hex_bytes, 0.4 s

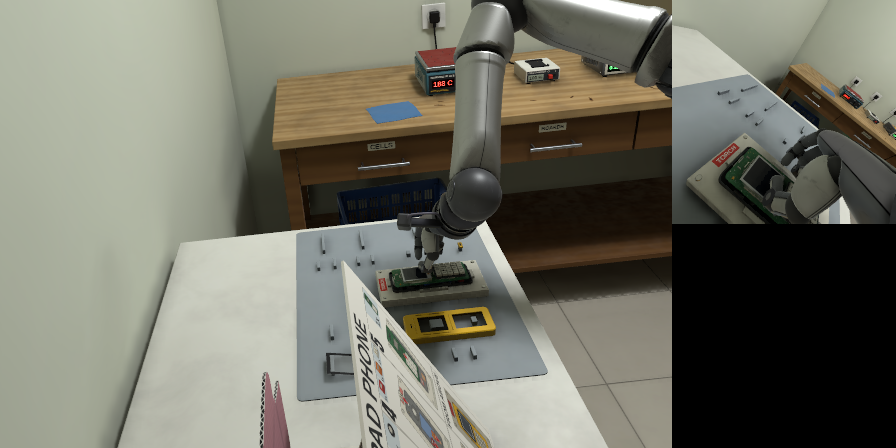R 82 558 818, -25 97 -2, -7 0 100, 8, tips 14 25 91, 15 54 92, 6 37 61, -8 34 55. Base. Camera 1418, -5 50 87, 100 9 0

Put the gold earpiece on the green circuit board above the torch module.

548A867017F57FC7FCE2F800800800800800800800800800800800800800800800
